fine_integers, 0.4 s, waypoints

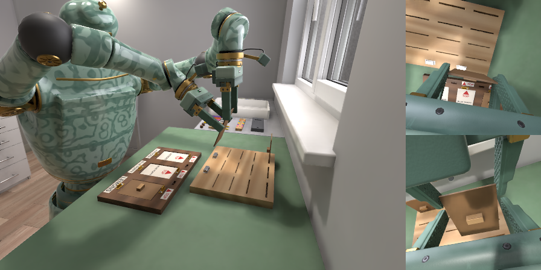R 629 92 198, 80 21 -57, 26 -97 0, 86. L 646 97 229, 7 1 -100, 27 -96 1, 75. Base. Camera 926 -443 377, -53 78 -34, 82 57 2
62926,9245,19801,-26541,-3511,-13986,8626,64559,9724,22862,-31057,-4284,-1177,7474,0,0,0

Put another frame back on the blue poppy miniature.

62858,9184,19857,-26520,-3531,-14084,7205,64543,9722,22870,-31056,-4284,-1174,7081,11,14,-4
